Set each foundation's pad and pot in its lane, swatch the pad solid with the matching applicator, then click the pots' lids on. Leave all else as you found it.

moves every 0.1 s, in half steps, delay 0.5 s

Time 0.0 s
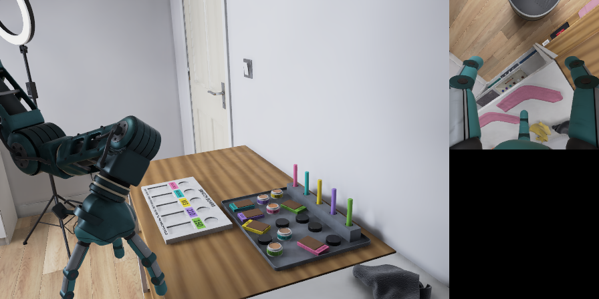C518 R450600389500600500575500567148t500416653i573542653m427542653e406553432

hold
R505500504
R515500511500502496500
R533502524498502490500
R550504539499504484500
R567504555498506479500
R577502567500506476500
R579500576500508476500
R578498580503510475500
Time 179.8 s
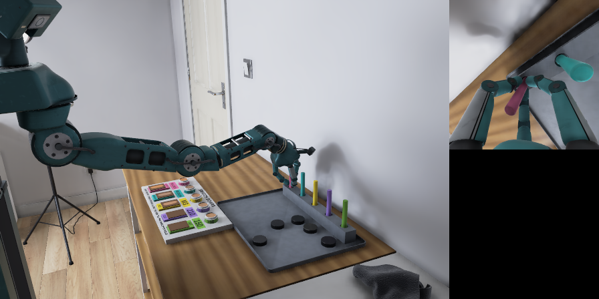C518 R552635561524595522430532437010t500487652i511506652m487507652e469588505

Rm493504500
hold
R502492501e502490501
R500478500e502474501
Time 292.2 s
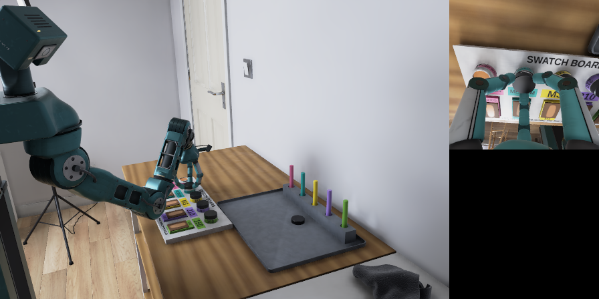C518 R460639575500600500494500400035t500474652i522513651m478513652e435629519

R500502500499498502500t500498500i502501500m499501499
R501500498t500492500i507504500m492504499
R503498499500502500500t500494500i508505500m493504499
Rt500495500i505503501m495503500
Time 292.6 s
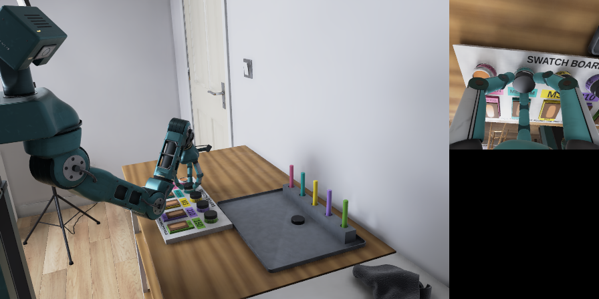C518 R460639575501600500495500400039t500472653i524514652m476514653e435630519

R502500501
hold
hold
R501500498
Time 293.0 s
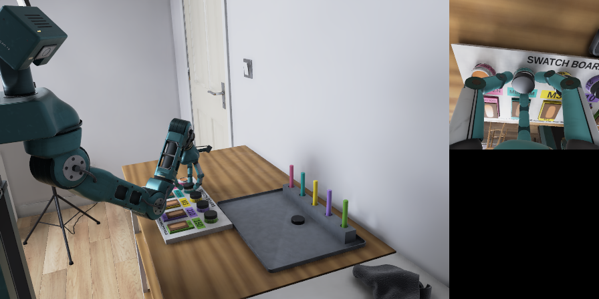C518 R461640575500600500495500400052t500465652i529517652m470517652e435630519

hold
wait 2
Rt500505500i496498500m504498500
hold
Ri496498500m504497500
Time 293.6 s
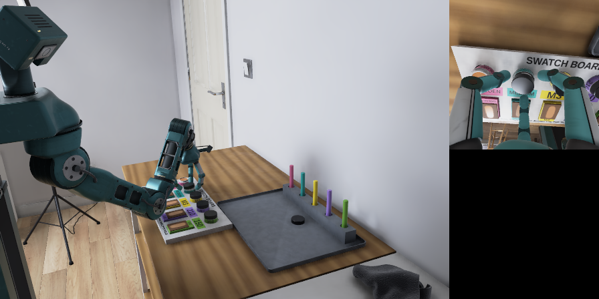C518 R461640575500600500494500400056t500464652i531518652m468518652e435630519

Rt500505500i496498500m504498500
Ri496498500m504498500
Rt500504500i496498500m504498500
Rt500505500i496498500m504498500
Rt500499500i496498500m501500500
Rt500503499i496497498m505497498
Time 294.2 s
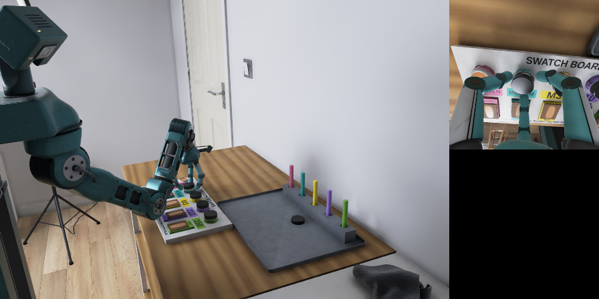C518 R461640575500600500494500400047t500469652i527516652m472516652e435630519

Rt500512495i486492493m515491493
Rt500517493i481489490m520488490
hold
hold
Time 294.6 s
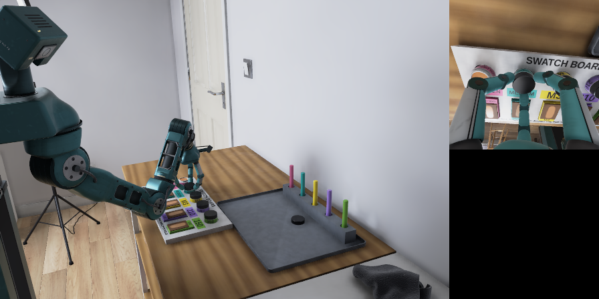C518 R461640575500600500494500400039t500473653i524514653m475514653e435630519

hold
R500508500t500518492i478487488m524486487
R500514500t500519492i476486487m525485487
R500518500
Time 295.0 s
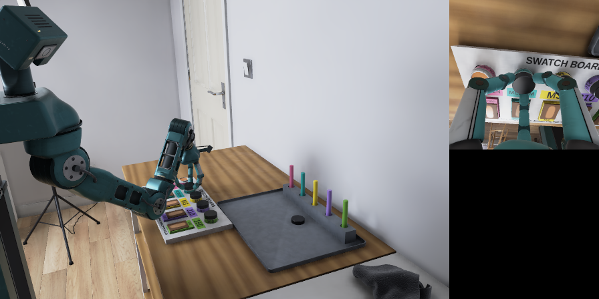C518 R461640575500600500494500400036t500474652i522513652m477514652e435630519

R500524500t500522489i473485484m528484484
R500528500t500525488i470483482m531482482
R500532500t500527486i467481479m533480478
R500532500
R501532498m533481479
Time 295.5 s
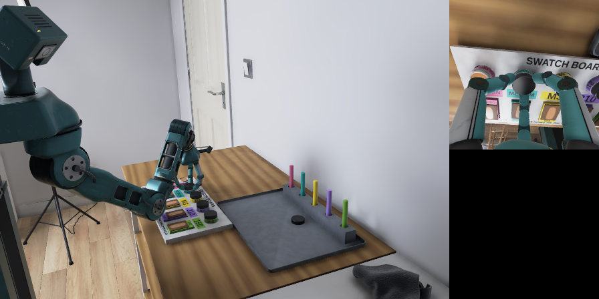C518 R461640575500600500494500400035t500474652i522513651m477513651e435630519

hold
R503504503500500500500
hold
hold
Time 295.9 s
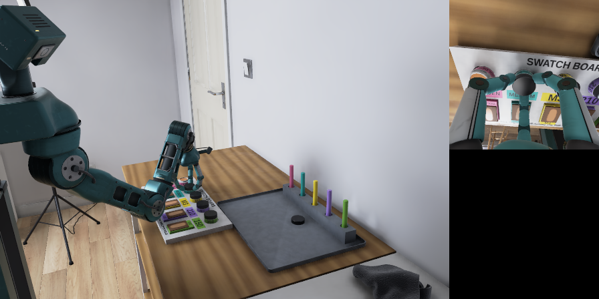C518 R461641575501600501494501400035t500475651i522513651m477513651e434631518

R502508501
hold
R502508501
R502506501
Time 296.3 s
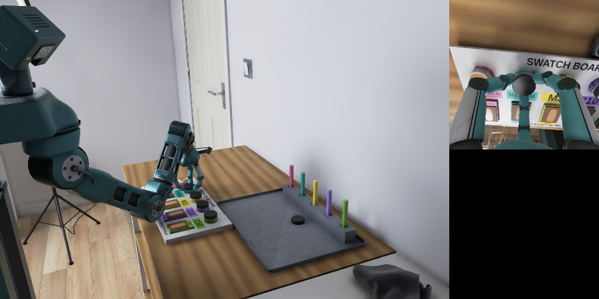C518 R461641575501600501494501400035t500475651i522513651m477513651e434631518

R502504501
R500502500
hold
R501500498499500502500
R499500497497500503500
R499498497
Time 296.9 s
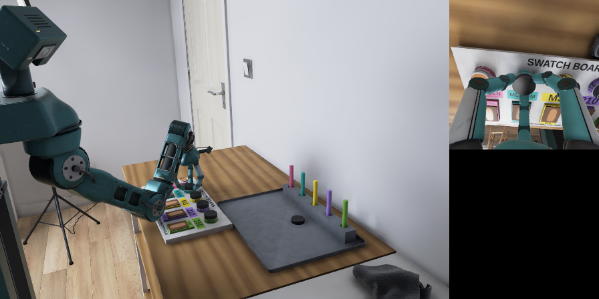C518 R461641575501600501494501400035t500475651i522513651m477513651e434631518

R498496499t500520491i473485485m527485485
R500494500t500518492i476486487m525486487
hold
hold
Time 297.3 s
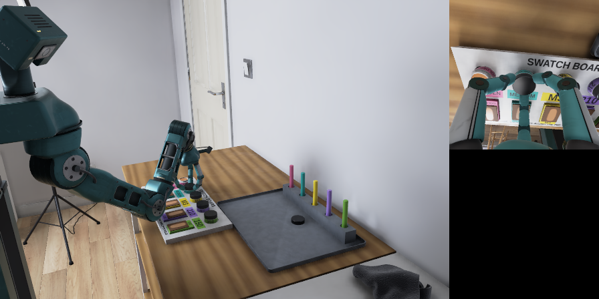C518 R461641575500600500494500400035t500475651i522513651m477513651e435630519

hold
R500504500
R500508500
R501508498
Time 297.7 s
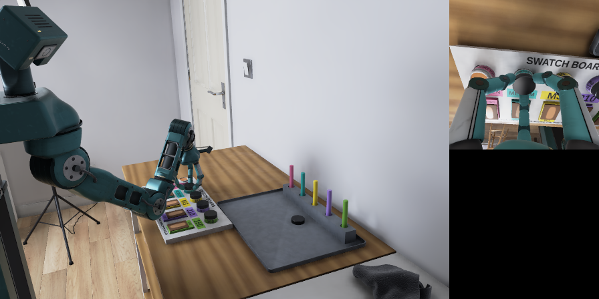C518 R461640575500600500494499400035t500475651i522513651m477513651e435630519

R501506498
Rt500521490i472485484m528484484
Rt500524489i470483481m531482481
Rt500527487i467481478m534481478
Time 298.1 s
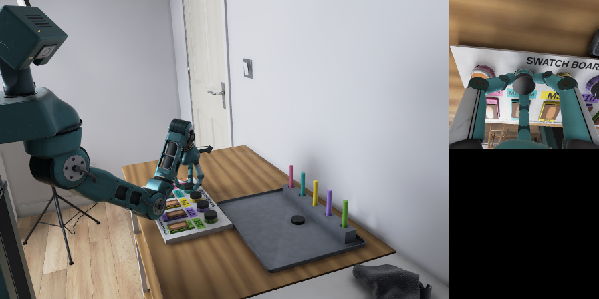C518 R461641575500600500494500400035t500475651i522513651m477513651e435630519

hold
Rt500520491i474485485m527485485
Rt500507497i490495496m510494496
R500504500500502500500t500499500i500500501m500500501
Rt500499500i501501500m499501500
R500502500t500499500i501501500m499501500
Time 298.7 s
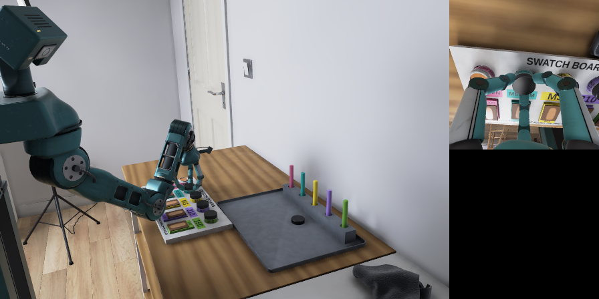C518 R461641575500600500494500400035t500475651i522513651m477513651e435630519

R501490498t500498500i502501500m499501500
R504472495t500494500i505503500m495503500
R529458480500504500500t500491500i508505500m492505500
R557456463500508500500m494503500
R580472447500510500500
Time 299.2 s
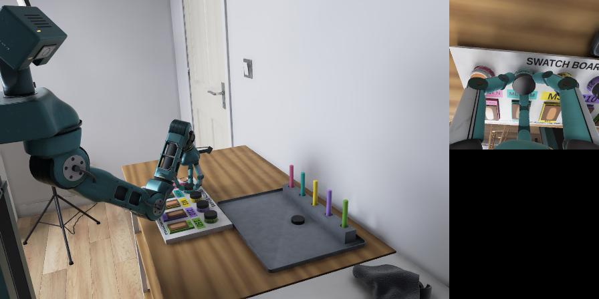C518 R461641575500600500494500400039t500472652i523514652m475514652e435630519

R589486440500510500500
R596498436500512500500
R596500436500512500500i500500501
R595502438500512500500
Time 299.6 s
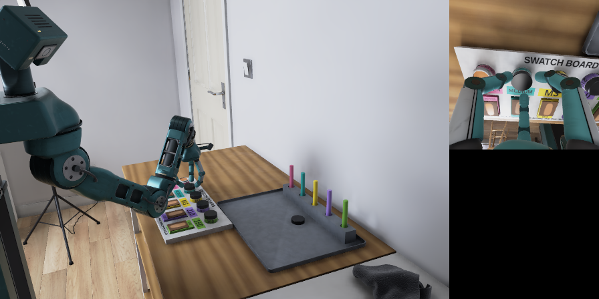C518 R463636573500600500493500400049t500467652i528516652m471517652e437627520

R595502438500512500500
R596502436500512500500
R594502435500512500500
R593504437501512498500
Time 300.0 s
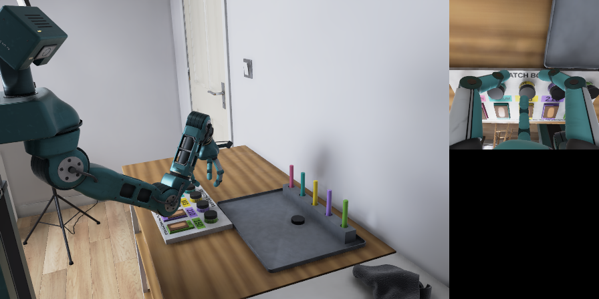C518 R481632561500600500485500401058t500463652i532519652m468518652e448624514

R595502438499512497500
R595502438499512497500
R595502438501512498500
R595504438500512500500
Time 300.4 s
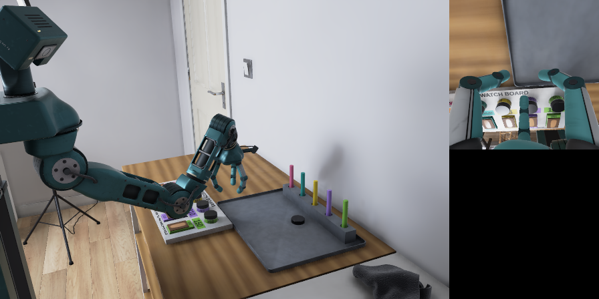C518 R504633546499600500475500403058t500463652i532519653m468518652e461620502

R592504439500510500500
R586508443501510498500
R576512451499510497500
R557516463499508497500
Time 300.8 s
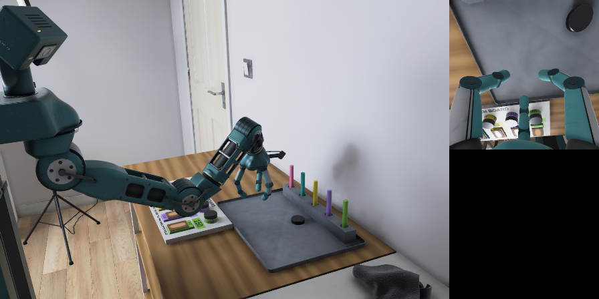C518 R522633535499600500468499405058t500463652i532519653m468518652e468614496

R538518476
R519516487501502498500
R508510497
hold
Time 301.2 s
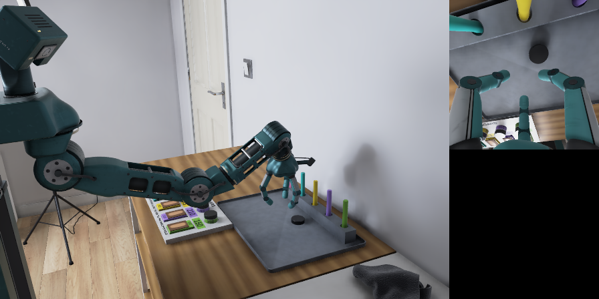C518 R543635521499600500459500409058t500463652i532519653m468518652e478599487

hold
hold
R502506501t500502501i498499500m501499501
R504514502t500503500i495497499m504498500
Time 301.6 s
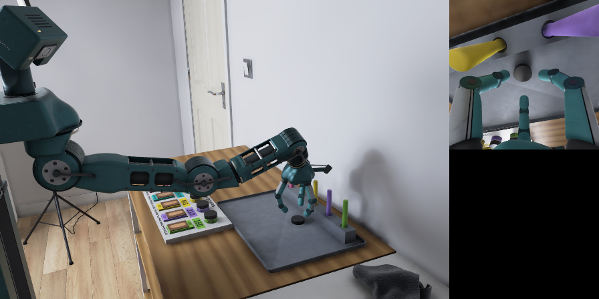C518 R550638516499600500457500410058t500463652i532519653m468518652e480594484

R503524503t500510497i485491495m513492496
R500530504t500501500i500500499m501500500
R501530503t500498501i504502501
R502522501
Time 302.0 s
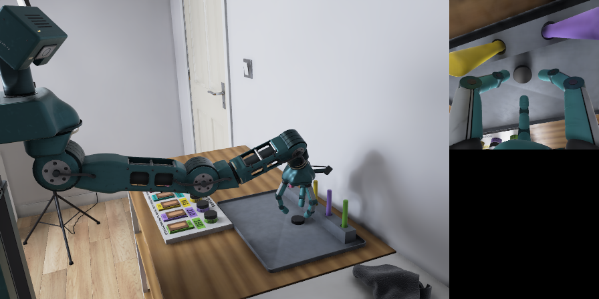C518 R550639516500600500456500410057t500463652i532518653m468518652e480595485

R500512500
R498508499
hold
hold
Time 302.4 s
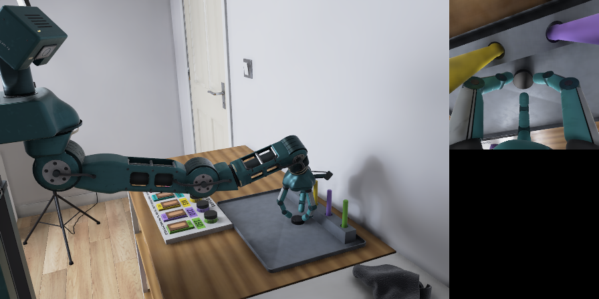C518 R551644517499600500456500410044t500468651i525514651m474515651e480595485

hold
Rt500505500i496497500m504498500
hold
Rt500505500i495497500m504498500
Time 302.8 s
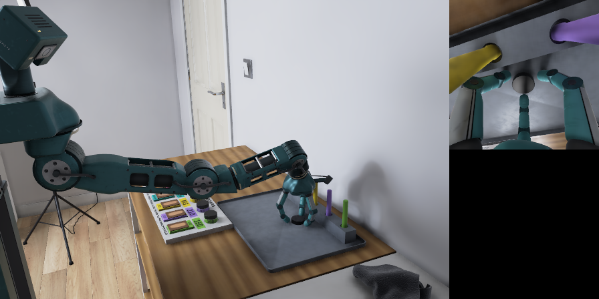C518 R551647517500600500456500410053t500465653i530518653m470517652e480596485

Rt500505500i495497500m504498500
Rt500505500i495497500m504498500
Rt500505500i495497500m504498500
Rt500500499i495497500m500500499
Rt500505498i494496498m507496498
Rt500514494i484491492m517490492
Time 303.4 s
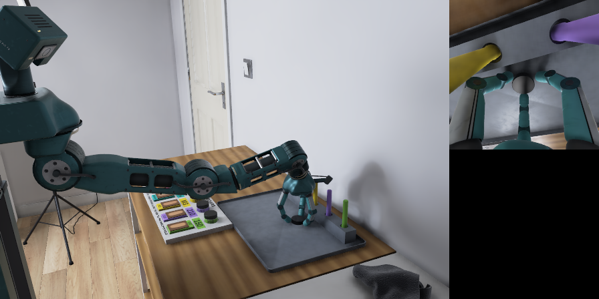C518 R551647517500600500456500410045t500470653i527515653m473515652e480596485

Rt500521491i477487486m525486487
R498492504t500516493i482490490m520488490
R493480506500498500500t500516494
R475470521498496499500
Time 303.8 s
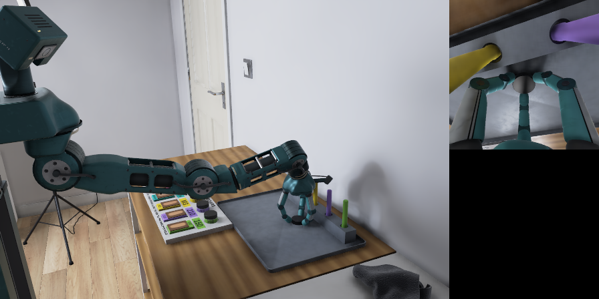C518 R551647517500600500456500410039t500472653i522513653m475515653e480596485

R448468542498492499500
R423472561500490500500t500517493i481489490m521487490
R413480570500490500500t500519492i479488488m524486488
R410486571500490500500t500521490i476486486m526484485
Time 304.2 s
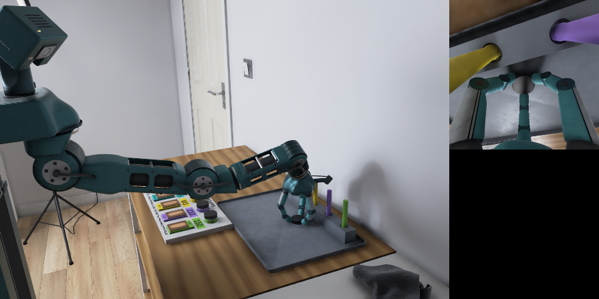C518 R551645517500600500457500410035t500474652i521512652m476514652e480597485

R410490571499490502500t500522490m526484485
R410492571501490503500m526484485
R408492574501490503500m526484485
R409492572499490502500
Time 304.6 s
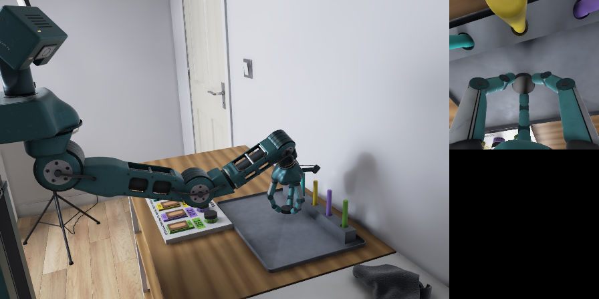C518 R539639526501600500462500408035t500474652i521512652m476514652e473609491

R409490572499490502500
R409490572500490500500m526483485
R410492571500488500500m526483485
R410492571500488500500m526483485
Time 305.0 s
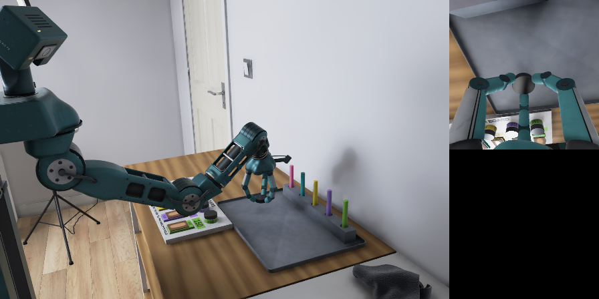C518 R519637541501600500469500405035t500474652i521512652m476514652e464617500

R412492572499490502500m526483485
R412492572501490503500m526483485
R409490572501490503500m526483485
R409490572500490500500m526483485
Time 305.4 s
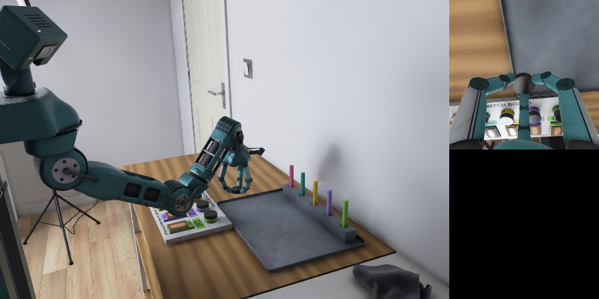C518 R500635557501600500476500403035t500474652i521512652m476514652e455621510

R412492572500490500500m526483485
R416498567502490501500m526483485
R421504561502490501500m526483485
R437510550500492500500m526483485
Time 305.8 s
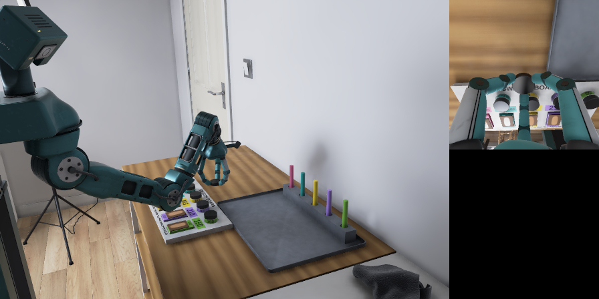C518 R483634570500600500483500401035t500474652i521512652m476514652e448621517

R455516536m526483485
R475518521502498501500m526483485
R487514509502498501500m526482485
R497506501m526482485
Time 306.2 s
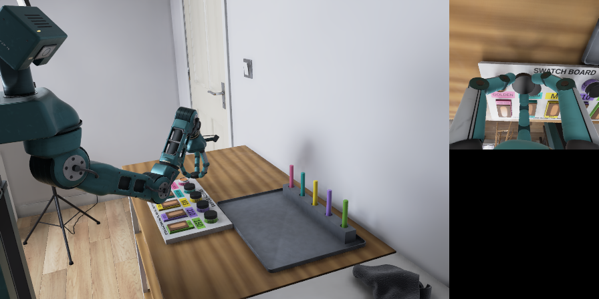C518 R465632585500600500490500400035t500474652i521512652m476514652e438619526

R500502500m526482485
Rm526482485
Rm525482485
Rm525482485
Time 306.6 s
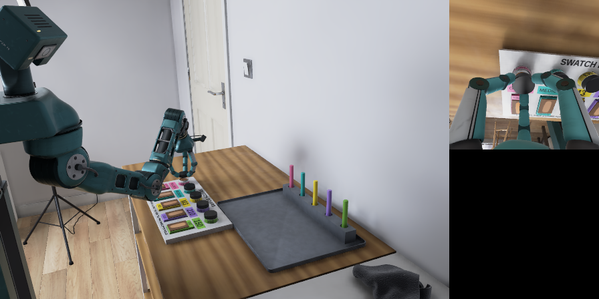C518 R454636594500600500494500400035t500474652i521512652m476514652e431620530

R501500498m525482485
Rm525482485
R500502500m525482485
R500504500m525482485
R500508500m525482485
